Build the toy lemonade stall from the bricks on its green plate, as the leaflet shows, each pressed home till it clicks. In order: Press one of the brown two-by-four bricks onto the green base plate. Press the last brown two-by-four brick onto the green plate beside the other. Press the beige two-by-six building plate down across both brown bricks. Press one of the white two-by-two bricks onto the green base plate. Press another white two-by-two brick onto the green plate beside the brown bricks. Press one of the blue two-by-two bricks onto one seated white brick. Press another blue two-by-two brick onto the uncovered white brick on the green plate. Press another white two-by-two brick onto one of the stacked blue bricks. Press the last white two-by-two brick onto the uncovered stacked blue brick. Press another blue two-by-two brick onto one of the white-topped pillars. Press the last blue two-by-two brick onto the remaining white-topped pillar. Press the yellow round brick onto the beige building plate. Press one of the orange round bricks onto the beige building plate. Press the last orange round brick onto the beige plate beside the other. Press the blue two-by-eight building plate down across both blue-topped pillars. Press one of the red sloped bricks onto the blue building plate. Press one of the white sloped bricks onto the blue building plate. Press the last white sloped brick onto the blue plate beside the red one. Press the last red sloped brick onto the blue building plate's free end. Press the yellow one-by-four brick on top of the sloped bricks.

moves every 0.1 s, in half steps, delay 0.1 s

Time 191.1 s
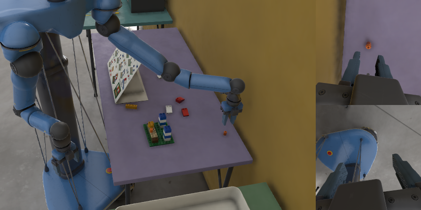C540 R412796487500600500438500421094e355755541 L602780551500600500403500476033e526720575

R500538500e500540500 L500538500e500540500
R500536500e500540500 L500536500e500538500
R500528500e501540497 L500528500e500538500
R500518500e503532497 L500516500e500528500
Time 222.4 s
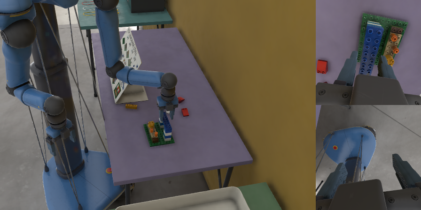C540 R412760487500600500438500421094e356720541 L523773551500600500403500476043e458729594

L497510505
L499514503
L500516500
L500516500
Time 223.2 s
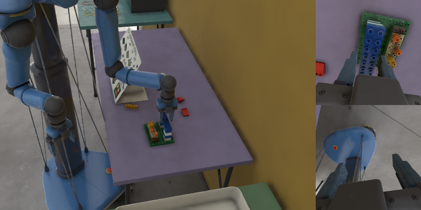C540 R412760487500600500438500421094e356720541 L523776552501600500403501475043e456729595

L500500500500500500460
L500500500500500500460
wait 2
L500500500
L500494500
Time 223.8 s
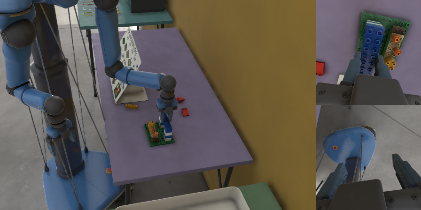C540 R412760487500600500438500421094e356720541 L523776552501600500403500475031e456729595

L500488500
L500484500
L500484500
L500488500
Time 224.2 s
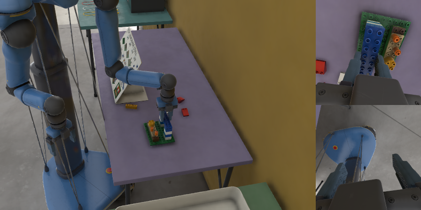C540 R412760487500600500438500421094e356720541 L523774552501600500403500475031e457729594

L500494500
hold
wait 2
L500496500
L499494498
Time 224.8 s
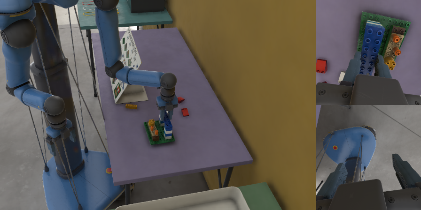C540 R412760487500600500438500421094e356720541 L523773552501600500403500475031e457729594

L501496497
L501502497
L500506500
L500506500
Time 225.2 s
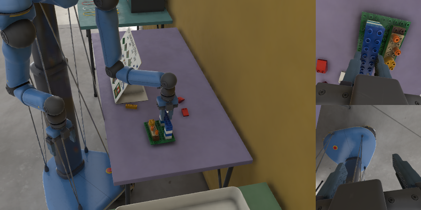C540 R412760487500600500438500421094e356720541 L524773551501600500403500475031e457729594

L500504500
L500506500
L498510501
L498512501
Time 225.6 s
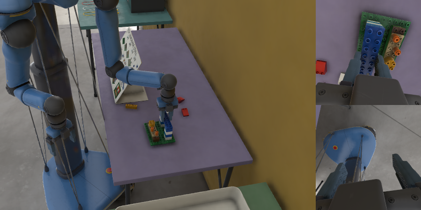C540 R412760487500600500438500421094e356720541 L524775551501600500403500475031e457729594

L500512500
L500508500
L500506500
hold
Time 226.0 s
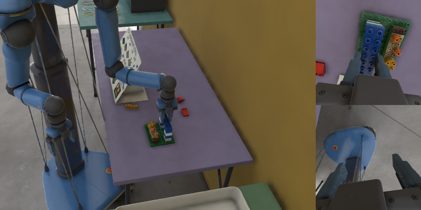C540 R411760487500600500438500421094e356720541 L523776551501600500403501475031e457729594

L500498500
L500490500
L500488500
hold
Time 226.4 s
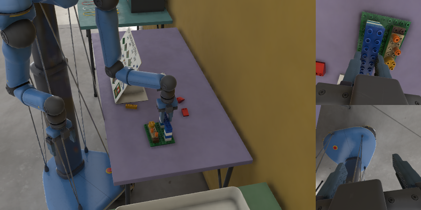C540 R412760487500600500438500421094e356720541 L524775551501600500403501475031e457729594

hold
hold
hold
L500500500500500500511
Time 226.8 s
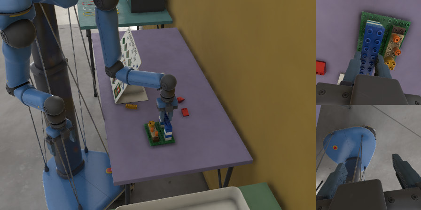C540 R412760487500600500438500421094e356720541 L523775551501600500403501475031e457729594

hold
hold
hold
hold
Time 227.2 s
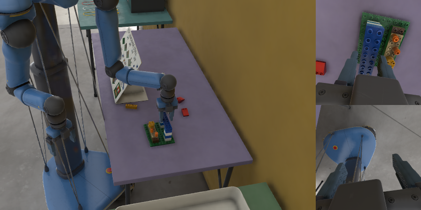C540 R412760487500600500438500421094e356720541 L523775551501600500403501475042e457729594

hold
L502490493
L505480484500500500460
L508484468500500500460
L511494456500500500460
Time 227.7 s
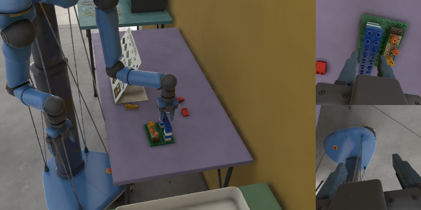C540 R412760487500600500438500421094e356720541 L524772547501600500403501475042e460729592

L511500456
R500500500 L511500463
L506502479500500500469
L500506494
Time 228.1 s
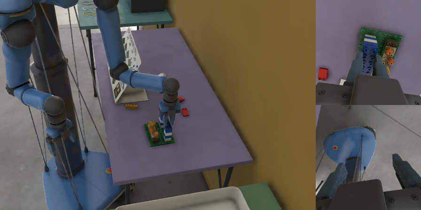C540 R412760487500600500438500421094e356720541 L527772540501600500403501475009e464728588

L500508500
L500510500
L500514500
L500518500
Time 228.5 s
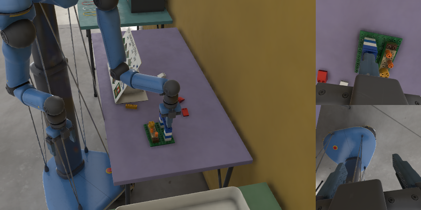C540 R411760487500600500438500421094e356720541 L526775540501600500403501475000e464728588

L500522500
L501526502
L501530502
L499532503
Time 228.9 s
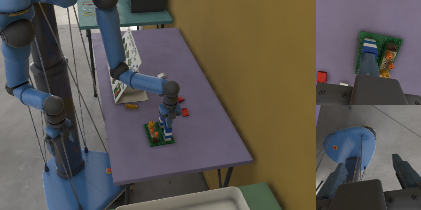C540 R411760488500600500438500421094e356720541 L526775539501600500403501475000e464728588

L499534503
L499532503
L499518503
L499506503
L499504503
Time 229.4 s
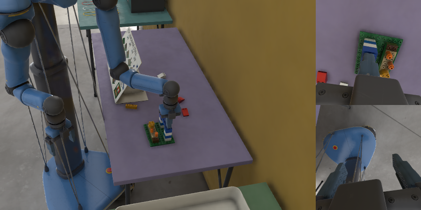C540 R411760487500600500438500421094e356720541 L527775539500600500403500475000e464728588

hold
hold
L499494503
L498486507
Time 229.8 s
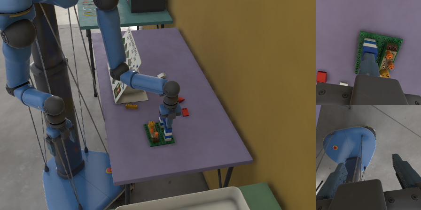C540 R411760487500600500438500421094e356720541 L526775540500600500403501475000e464728588

L495484525
L489490544
L485498551
L488504546
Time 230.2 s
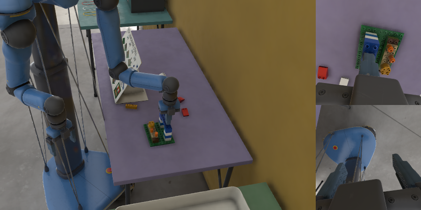C540 R412760487500600500438500421094e356720541 L525772546501600500403501475000e459729592

L494508527
L498512507
L500516500
L500520500
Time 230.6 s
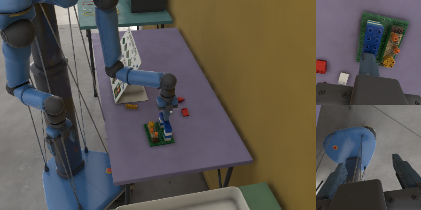C540 R411760487500600500438500421094e356720541 L523774551501600500403501475000e457729594

L500518500
L500524500
L500528500
L500530500
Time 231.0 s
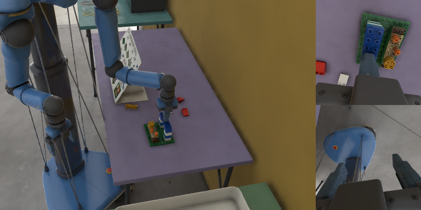C540 R411760488500600500438500421094e356720541 L523775551501600500403501475000e457729594

L500532500
L500530500
L500518500
L500506500
L500504500
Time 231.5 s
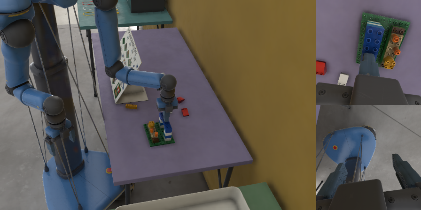C540 R411760487500600500438500421094e356720541 L523775551500600500403500475000e457729594

hold
hold
L500502500
R500492500e500488500 L500494500e496490501
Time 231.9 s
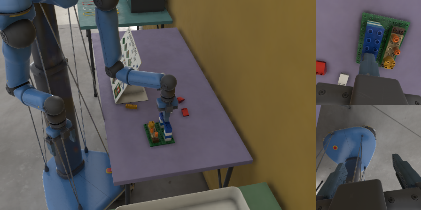C540 R411760487500600500438500421094e356720541 L523775551501600500403501475000e457729594

R502476499e500474500 L500480500e496474501
R500462500e500462500 L500464500e498462501
R498452501e502460499 L498452501e500460500
R498452501e501462497 L498450501e500460500
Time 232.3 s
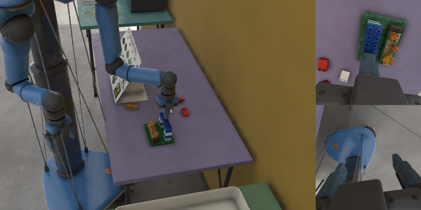C540 R411751487500600500438500421094e356713541 L523767551501600500403501475000e457722594

R500458500e499462498 L500458500e500460500
R502462499e500460500 L502460499e500460500
R502460499e500460500 L502458499e500460500
R500460500e500460500 L500460500e498460501
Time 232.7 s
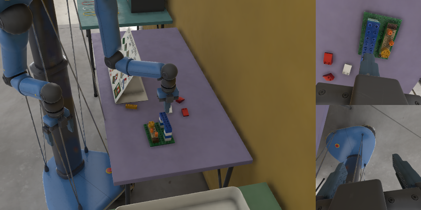C540 R412742487500600500438500421094e356704541 L523758551501600500403501475000e457713594

R500462500e500460500 L500462500e498460501
R498470501e497458503 L500470500e498460501
R500484500e497470503 L500484500e496472501
R500496500
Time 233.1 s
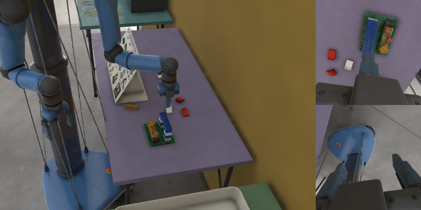C540 R412736487500600500438500421094e356696541 L524751551501600500403501475000e457705594

hold
L500500500
hold
hold
L505506509500492500500
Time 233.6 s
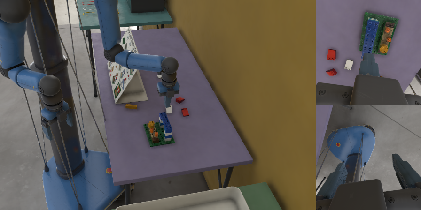C540 R412736487500600500438500421094e356696541 L524752551501600500403501475000e457705594

L515518520500478500540
L523530532500462500540
L533540544500450500540
L538546551499444498540
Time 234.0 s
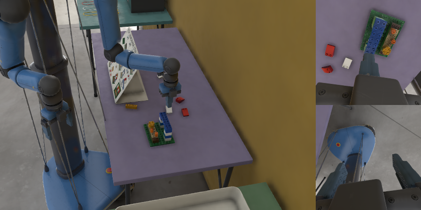C540 R411736487500600500438500421094e356696541 L529758558500600500413500450000e458705595

L541550554499440498540
L541552556500436500540
L541550556500436500539
L541550556502436499500
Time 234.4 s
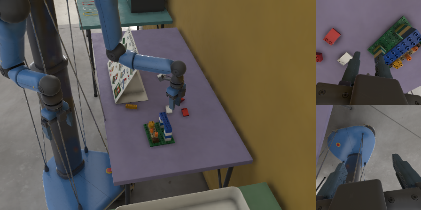C540 R412736487500600500438500421094e356696541 L538770571500600500447500415055e462705595

L541552556502436499500
L541550554501438497500
L541548554501440497500
L536542547500446500500
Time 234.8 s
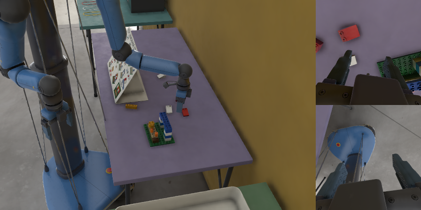C540 R412736487500600500438500421094e356696541 L546780581500600501487501401065e470703595

L529536539500454500500
L523526531501466497500
L516518522501478497500
L508510512500488500500
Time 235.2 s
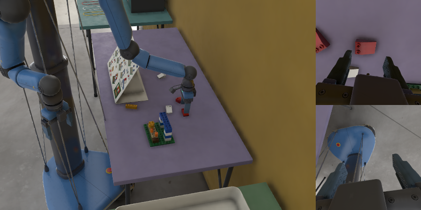C540 R412736487500600500438500421094e356696541 L552788590500600501519501402065e477702596

L503502503500494500500
hold
hold
hold
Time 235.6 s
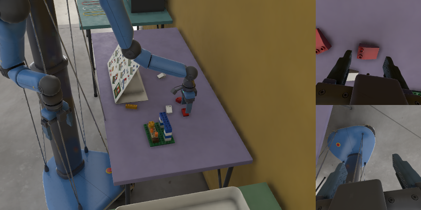C540 R412736487500600500438500421094e356696541 L553788590500600501523501403065e478701596

hold
L498500501
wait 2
L500514500
L500528500500502500500
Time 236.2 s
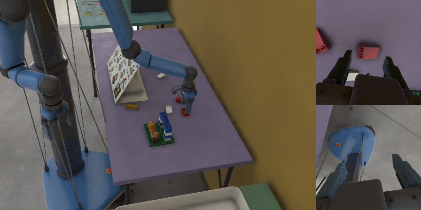C540 R411736487500600500438500421094e356696541 L552791591500600501523501403065e478701596

L500534500
L500532500
L498526501
L500518500
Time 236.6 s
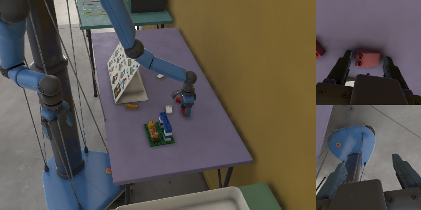C540 R412736487500600500438500421094e356696541 L552797591500600501522501402065e482700596

hold
L500502500
L500500500500500500460
L500500500500500500460
L500500500500500500460
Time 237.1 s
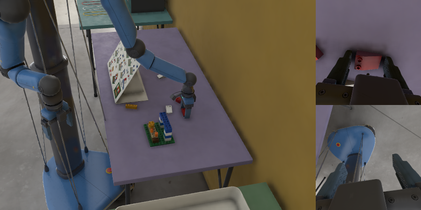C540 R412736487500600500438500421094e356696541 L552798591500600501522501402065e483700596

hold
L498498501500500500460
L498498501500500500460
L500500500500500500490
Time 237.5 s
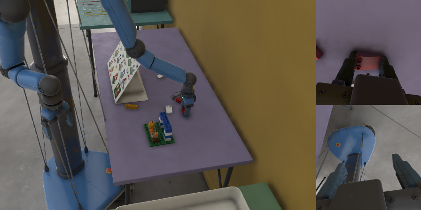C540 R412736487500600500438500421094e356696541 L552798591500600501522501402047e483700596

L500500500500500500490
L500500500500500500490
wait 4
L500478500
L499456498500502500500
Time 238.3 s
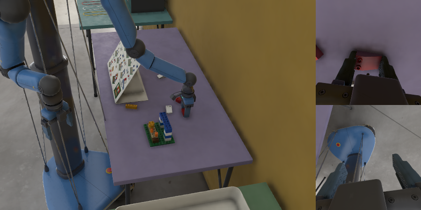C540 R412736487500600500438500421094e356696541 L552796591500600501522501402047e482700596

L491448492500510500500
L482446483500522500500
L473450469500538500500
L463456457500552500500
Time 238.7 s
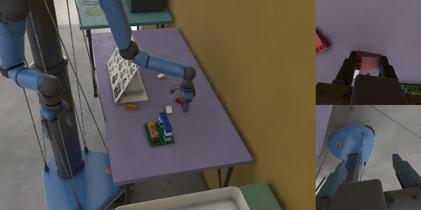C540 R412736487500600500438500421094e356696541 L549785587501600501505501400047e472703596

R500500500 L457456451501560502500
L454454448501564502500
L453456446500566500500
L451462447498566501500
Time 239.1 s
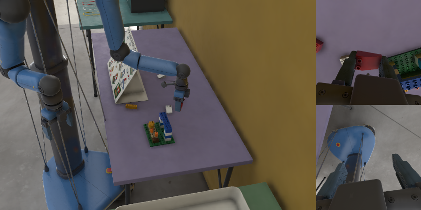C540 R412736487500600500438500421094e356696541 L539775575501600501458501409047e462705595

L452474448499566503500
L454490448501566502500
L455498447500564500500
L457500451498560501500
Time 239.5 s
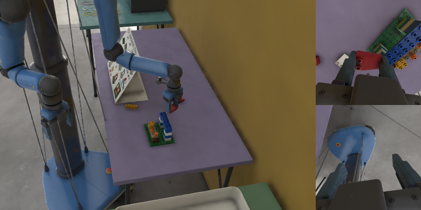C540 R412736487500600500438500421094e356696541 L528772564501600501420501441047e455705596

L463500457498552501500
L468500466501542502500
L477500474500532500500
L484500482498522501500
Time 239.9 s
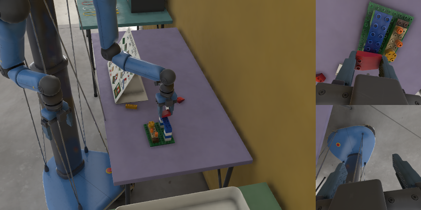C540 R411736487500600500438500421094e356696541 L521772556501600500404501471047e453705597

hold
L497500499500502500500
L500500500
hold
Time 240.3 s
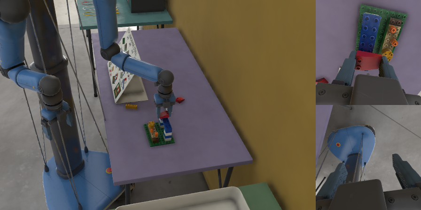C540 R412736487500600500438500421094e356696541 L520772555501600500403501475047e452705597

hold
L498502501
L498506501
L498510501
L500512500
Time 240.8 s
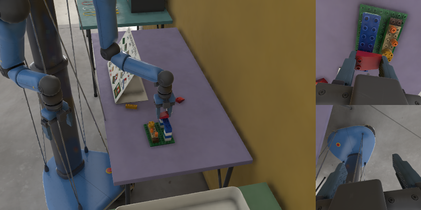C540 R412736487500600500438500421094e356696541 L520773555501600500403501475047e452705597

L500510500
L501508497
L501506497
L500504500
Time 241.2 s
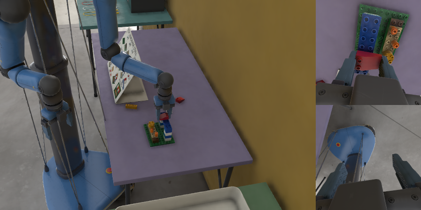C540 R412736487500600500438500421094e356696541 L520775555501600500403501475047e453705597

L500506500
L500508500
L501512502
L499516503
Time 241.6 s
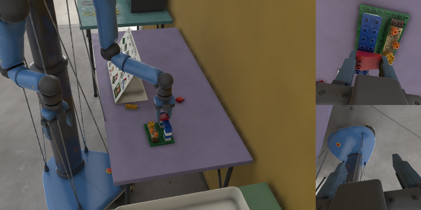C540 R411736487500600500438500421094e356696541 L520776555501600500403501475047e453705597

L498516501
L498516501
hold
hold
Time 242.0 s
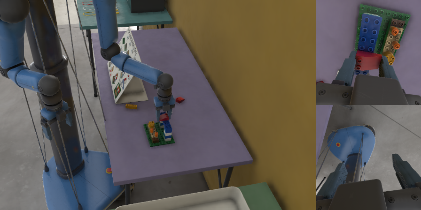C540 R411736487500600500438500421094e356696541 L520776555501600500403501475047e453705597

L501510502
L501504502
hold
hold
hold
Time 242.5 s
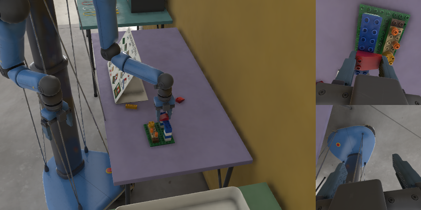C540 R411736487500600500438500421094e356696541 L520776555501600500403501475047e453705597

L498504501500500500511
hold
hold
hold
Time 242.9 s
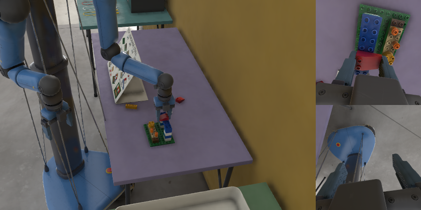C540 R412736487500600500438500421094e356696541 L520776555501600500403501475047e453705597

hold
hold
hold
hold
L500478500
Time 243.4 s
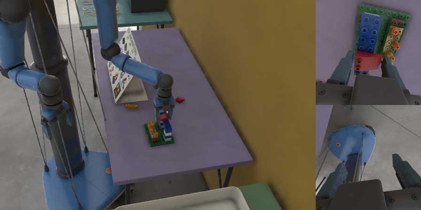C540 R412736487500600500438500421094e356696541 L520776555501600500403501475058e453705597

L501460502500498500507
L502458508500492500500
L503466516500486500500
L507480527500474500500
